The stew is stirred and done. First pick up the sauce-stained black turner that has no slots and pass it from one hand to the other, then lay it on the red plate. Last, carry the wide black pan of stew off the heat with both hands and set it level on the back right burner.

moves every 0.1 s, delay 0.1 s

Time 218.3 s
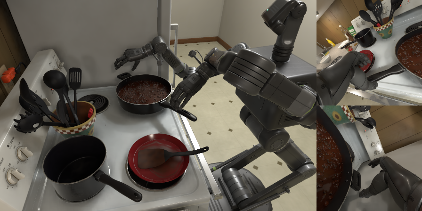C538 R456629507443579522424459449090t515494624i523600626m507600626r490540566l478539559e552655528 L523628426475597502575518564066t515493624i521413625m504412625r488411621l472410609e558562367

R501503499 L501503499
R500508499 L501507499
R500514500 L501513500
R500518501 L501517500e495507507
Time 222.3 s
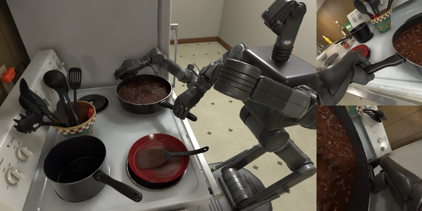C538 R452646509443579522424459449060t516518625i523593626m507592626r490540566l478539559e558662527 L523644427475597502575518564004t515465624i521444625m504449624r488449622l473439609e553569371

Rt501518496i500490501m500489499r500500498l501500498
Rt502531491i499483500m499483498r500500497 Lt504470485i497522490r501506497l500503499
Rt502532489i499482499m499482497r500500497l501500497 Lm500501500
Rt501529490i499479498m500481496r500500497 Lr500504498
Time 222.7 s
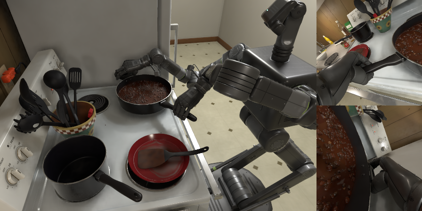C538 R452646509443579521424459449046t517527622i524589626m505587625r490540564l479539557e558662527 L523644426475597502575518564000t515462622i522444625m504453621r488451621l473440609e553569371

Rt500526492i499478498m501481496r500500497l500500498 Lr500502499l501502500
Rt500523493r500500497l500500498
Rt500524493r500500497l500501498 L501496498500499500500
Lm501502499l502503499
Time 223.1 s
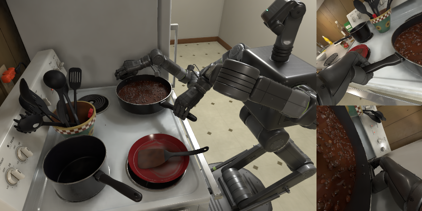C538 R452646509442578521425458449043t517529621i524588625m506586625r490540560l479539554e559662527 L523644427475597502575518564000t514462622i520444625m504453621r488452621l472440609e553569371

Rr500501497l500501498
hold
hold
Rt499525492r499501499l500501499
